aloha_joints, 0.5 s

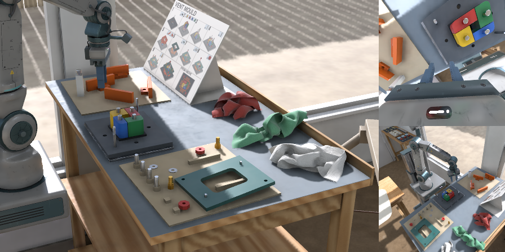R joints -19 -1 9 120 0 60 55, 375 170 996, 1 0 -100, -44 -90 0, 38. Torso joints 427. Base. Camera -125 -1539 1674, 38 82 -43, 91 -43 0
[-0.333, -0.011, 0.162, 2.094, -0.001, 1.054, 0.952, 0.34, 0.427, 0.000, 0.000, 0.000]

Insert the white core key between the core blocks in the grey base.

[-0.499, 0.171, 0.298, 1.857, -0.053, 1.123, 1.215, 0.34, 0.427, 0.000, 0.000, 0.000]
